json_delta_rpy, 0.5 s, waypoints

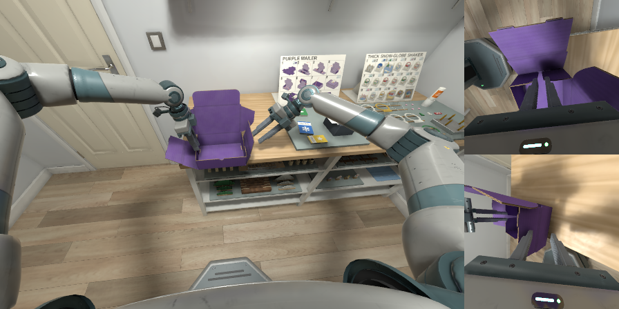R 645 -173 903, -1 68 -73, 0 -73 -68, 48. L 644 107 878, 1 -16 -99, 100 1 1, 19. Base. Head -6 49. Camera 133 -9 1389, 65 -6 -75, -10 -100 0

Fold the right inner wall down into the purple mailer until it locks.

{"right": {"position": {"x": -1.0, "y": 0.9, "z": 1.5}, "rotation": {"roll": 0.2, "pitch": -0.1, "yaw": 0.0}, "grip": 0.38}, "left": {"position": {"x": -0.9, "y": -0.7, "z": -11.3}, "rotation": {"roll": 0.1, "pitch": 0.5, "yaw": -0.5}, "grip": 0.16}, "base": {"forward": 0.1, "left": 0.0, "turn_left": 0.0}, "head": {"pan": 0.2, "tilt": -0.1}}
